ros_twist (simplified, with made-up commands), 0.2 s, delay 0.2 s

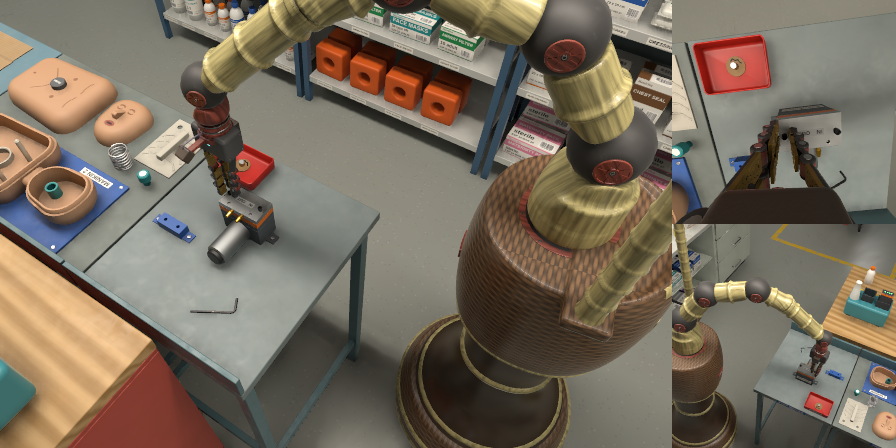R 707 115 114, 0 0 -100, -97 25 0, 16. Base. Camera 198 716 1017, 23 -54 -81, -92 -39 -1

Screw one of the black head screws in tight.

twist: {linear: {x: 0.010, y: 0.005, z: 0.002}, angular: {x: -0.02, y: 0.02, z: 2.17}}
gripper: {position: 0.016}
cmd_vel: {linear: {x: 0.000, y: 0.000}, angular: {z: 0.00}}
